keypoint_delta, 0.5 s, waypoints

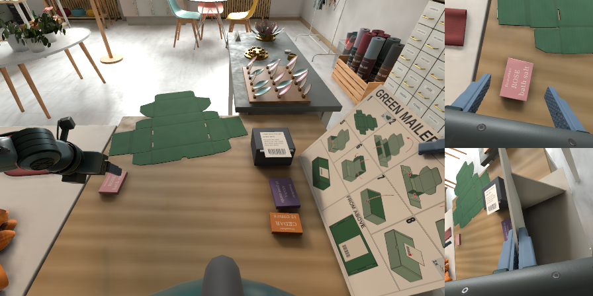R 395 288 305, -42 71 56, 87 50 1, 3. L -326 447 388, 2 86 50, 100 0 -4, 81. Base. Head 0 43. Camera 528, 0 68 73, 100 0 0

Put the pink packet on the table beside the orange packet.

R499502501469483498533519499 L498521499500500500500500500 B500500500
